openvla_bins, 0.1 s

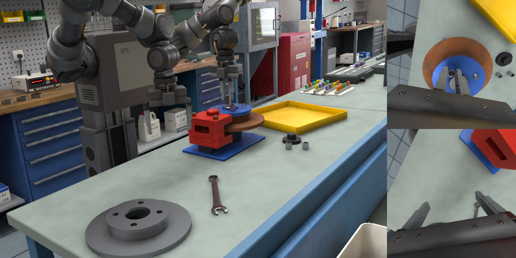R -72 -5 1153, 7 96 28, 97 -13 20, 110. L 125 -117 1416, 7 96 28, 85 9 -53, 18. Base. Camera 459, -7 -96 -29

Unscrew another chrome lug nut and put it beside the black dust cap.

128 128 128 128 128 128 255 128 128 128 126 95 118 24 128 128 128
